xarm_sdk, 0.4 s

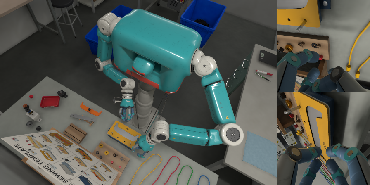R 317 21 915, 72 42 -55, -65 69 -32, 14, tips 0 -14 123, 14 0 123, 0 14 123, -14 0 123. L 452 172 961, 37 -28 -89, -59 67 -46, 0, tips 0 -23 85, 18 0 123, 0 -18 123, -19 0 123. Base. Camera 680 231 1855, -51 -22 -83, -49 87 8
right.set_servo_cartesian([317.3, 21.4, 914.8, -150.2, 50.3, -113.2])
right.set_gripper_position(97)
right.move_thumb(0.0, -13.7, 122.7)
right.move_index(13.8, 0.0, 123.2)
right.move_middle(0.0, 14.1, 122.8)
right.move_ring(-14.2, 0.0, 123.1)
left.set_servo_cartesian([451.8, 172.1, 961.4, -152.8, 4.4, -136.2])
left.set_gripper_position(0)
left.move_thumb(0.0, -23.4, 85.4)
left.move_index(18.3, 0.0, 123.1)
left.move_middle(0.0, -18.3, 123.1)
left.move_ring(-18.9, 0.0, 123.1)
base.move(0.0, 0.0, 0.0)

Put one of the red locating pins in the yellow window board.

right.set_servo_cartesian([322.0, -24.2, 915.5, -173.2, 51.8, -141.2])
right.set_gripper_position(98)
right.move_thumb(0.0, -13.3, 122.6)
right.move_index(13.8, 0.0, 123.4)
right.move_middle(0.0, 13.5, 122.9)
right.move_ring(-14.3, 0.0, 123.1)
left.set_servo_cartesian([467.6, 164.0, 953.4, -151.0, 4.9, -129.8])
left.move_thumb(0.0, -23.4, 84.8)
left.move_index(18.6, 0.0, 123.0)
left.move_middle(0.0, -18.6, 123.0)
left.move_ring(-18.6, 0.0, 123.0)
